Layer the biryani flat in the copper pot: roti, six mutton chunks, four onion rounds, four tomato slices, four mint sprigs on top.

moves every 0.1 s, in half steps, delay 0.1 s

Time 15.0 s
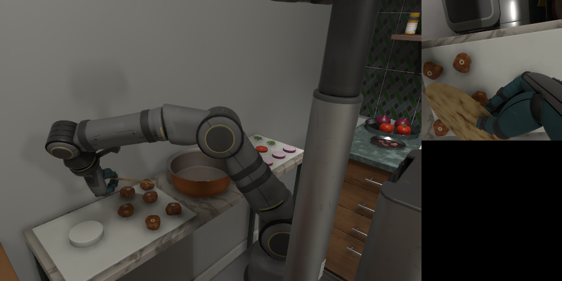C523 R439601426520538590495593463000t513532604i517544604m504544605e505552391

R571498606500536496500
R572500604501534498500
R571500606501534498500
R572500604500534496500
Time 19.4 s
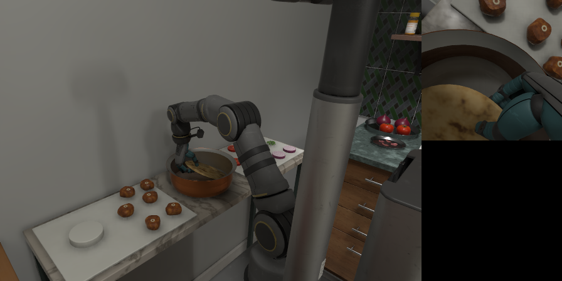C523 R486627489555575537438566458014t512525604i517551604m504552605e517557422

R499518502486500522500t500494500i500507500m500507500
R499518502487500520500t500498500i501503500m500503500
R500518500487500520500t500494500i501507500m500507500
R500516500487500520500t500498500i500502500m500502500
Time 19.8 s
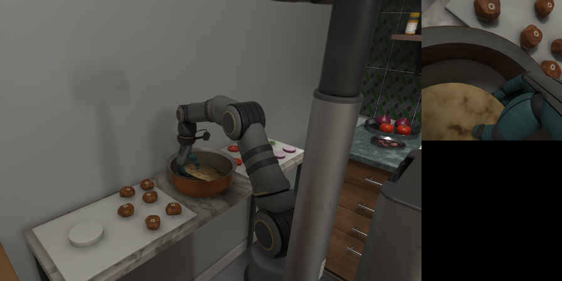C523 R486631489544585529429553453025t513521604i517558605m504558605e520558425

R500516500487500520500t500493500i500506500m500506500
R500516500487500518500t500498500i500501500m500502500
R502516501488500517500t500493500i500506500m500506500
R502516501488500517500t500498500i500502500m500502500
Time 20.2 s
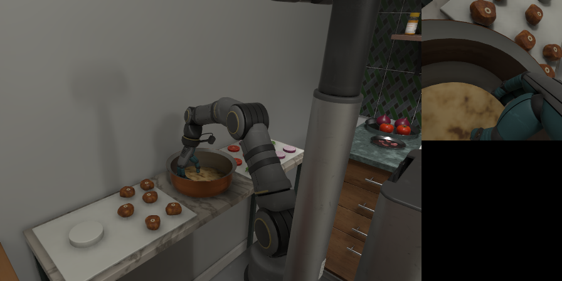C523 R485634489533592522424540449035t512516605i518563605m504563605e523560428

R502514501491500516500t500494500i500506500m500506500
R500512500492500514500t500498500i500501500m500502500
R498510499492500512500t500494500i500506500m500506500
R498510499493500510500t500498500i500501500m500501500
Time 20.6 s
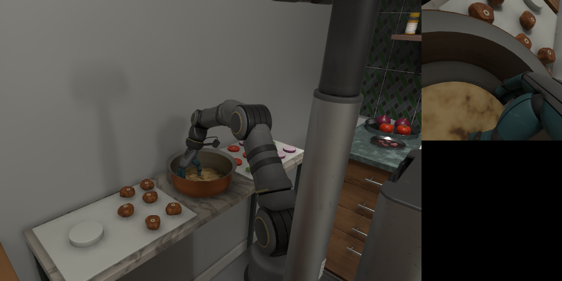C523 R485637489524596516420529447044t512511605i518568605m504568605e526561430

R498506499493500510500t500494500i500505500m500505500
R498502499494500508500t500498500i500501500m500502500
R496500498494500508500t501494500i500505500m500505500
R496500498495500506500
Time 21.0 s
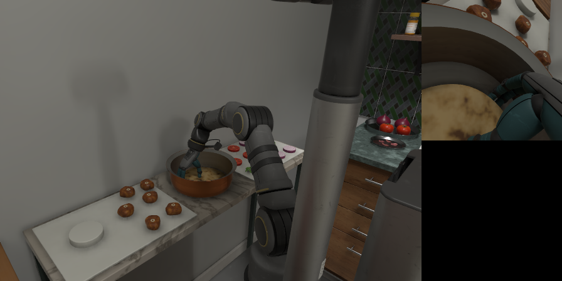C523 R485638488518598512419522446052t512507605i518572605m504572605e527562432

R498500499498500505500
R500498500
hold
hold
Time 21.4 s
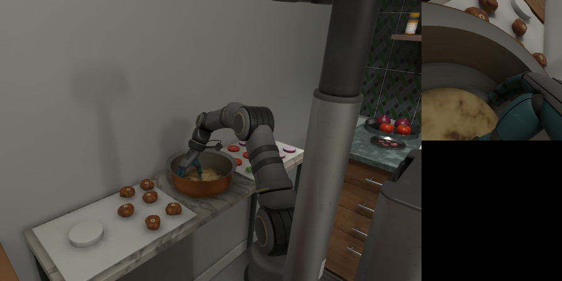C523 R484638488515598510418518446059t513503605i518575605m504575605e528563433

R500500500
R500498500
R500486500
R500468500i500501500m500501500
R500438500497500501500
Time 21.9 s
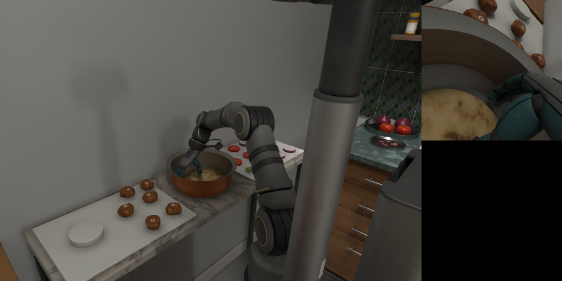C523 R484637488514598510418518446060t513503605i518575605m504575605e528563433

R497412497497502503500
R484398486498502505500
R468402468497502507500
R445428447494502508500
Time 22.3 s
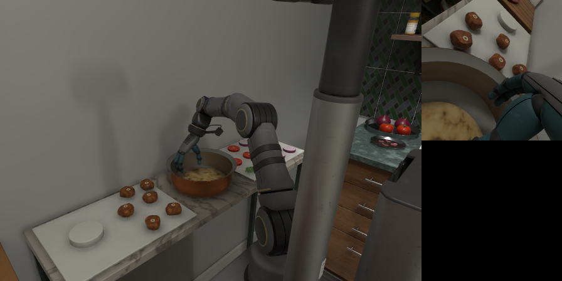C523 R482621486512599509417515446061t513503605i518576605m504576605e529559430

R427458428494502508500
R416484419495502506500
R411496414495502506500
R411502414495502506500
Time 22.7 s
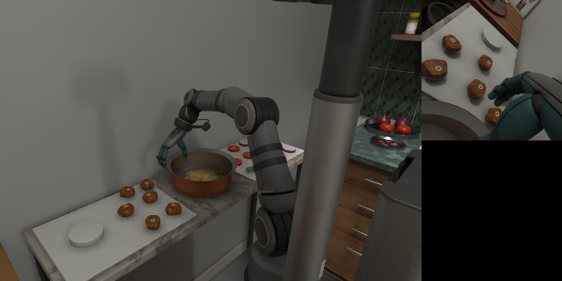C523 R469614473508600505416510447061t513503605i518576605m504576605e527554423

R411506414494502508500
R413508415494502508500
R415510416496502509500
R418510419497502507500
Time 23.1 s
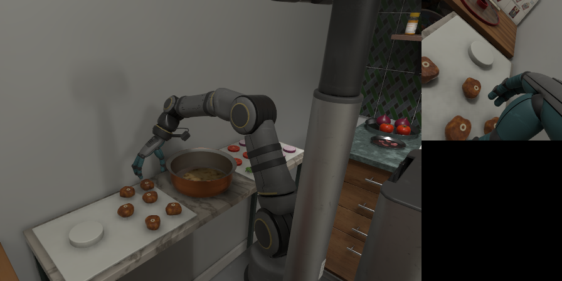C523 R452615457503600502415504448061t513503605i518576605m504576605e524552417

R424510424497502507500
R440508443496502505500
R461506461
R480504480
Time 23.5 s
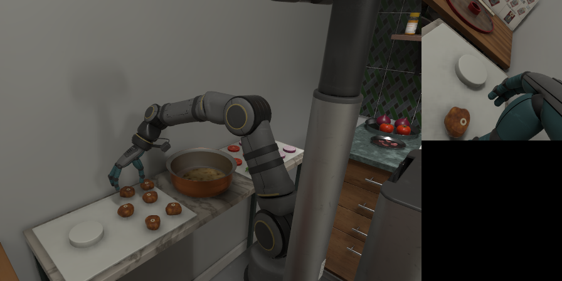C523 R439617444500600500414500449061t513503605i518576605m504576605e521551414

R494502493499500502500
R500500500
hold
hold
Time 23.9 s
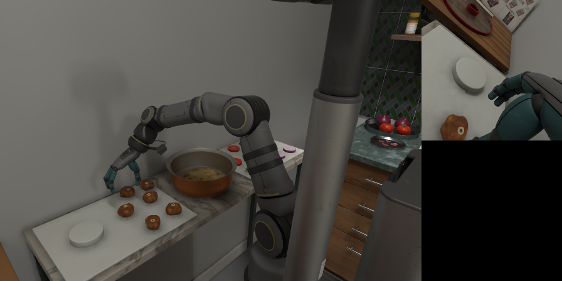C523 R438617442499600499414499449061t513503605i518576605m504576605e520551414

R499512502
R497528501
R494558499
R493578497
R495584498
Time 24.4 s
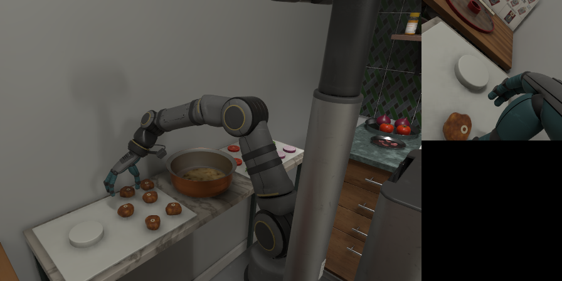C523 R437622442499600499414499449061t513503605i518576605m504576605e519552416

R498574499
R500556500
R502538501e489510506
hold
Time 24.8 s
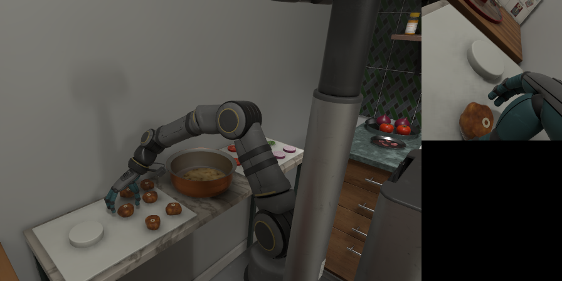C523 R436636442499600499414499449061t513503605i518576605m504576605e517556420

R500506500
hold
Rt500502500i500496500m500497500
Rt500508500i500491500m500492500
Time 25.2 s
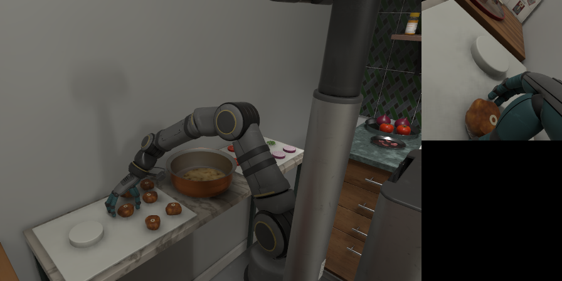C523 R436639442499600499414499449061t513503605i518576605m504576605e516557420

R501500503t500512500i500487500m500488500
Rt500511500i500487500m500488500
Rt500498500i500497500m500488500
Rt500503500m500501500
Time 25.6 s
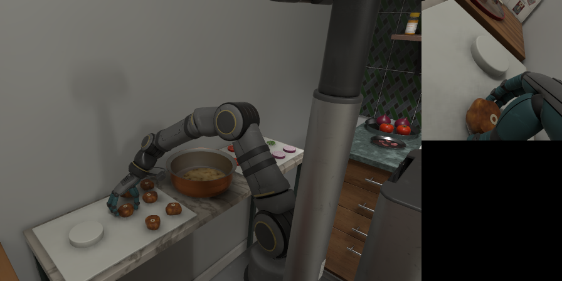C523 R436639442499600499414499449046t513509605i518567605m504567606e516557420

R500500500t500506499i499499499
Rt500508500m500504499
Rt500508499i500497500m500500499
Rm500497499
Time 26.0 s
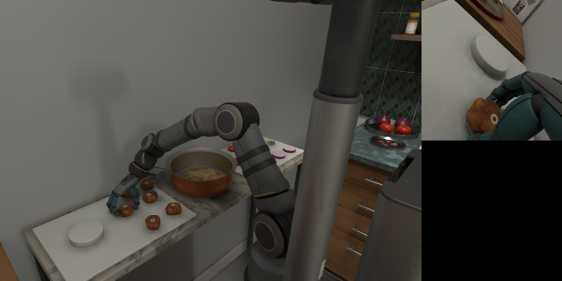C523 R436639442499600499414499449046t513509605i518568605m504568605e515557420

Rt500506500i500495500
hold
R502498501
R502486501
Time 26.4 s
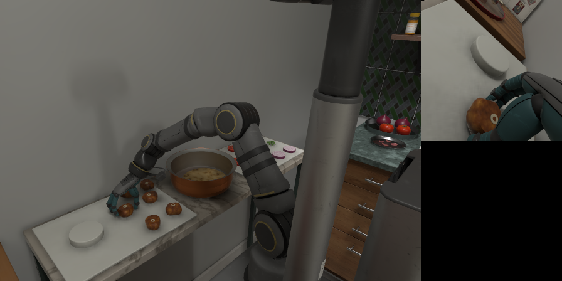C523 R436639442499600499414499449045t513509605i518567605m503567605e515557420

R506474505
R524456515500504500500
R548446530500506500500
R569440542500510500500
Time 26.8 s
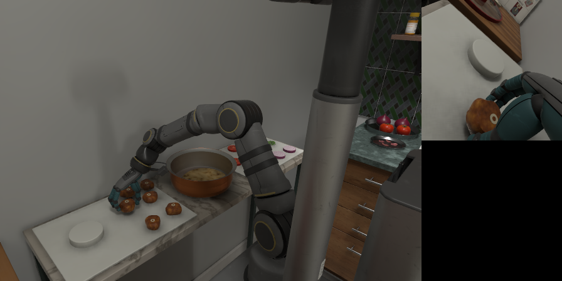C523 R438635443499600499414499449045t513509605i518567605m503567605e517555418

R582442552500510500500
R587444554500512500500
R590446558500512500500
R593454557500512500500
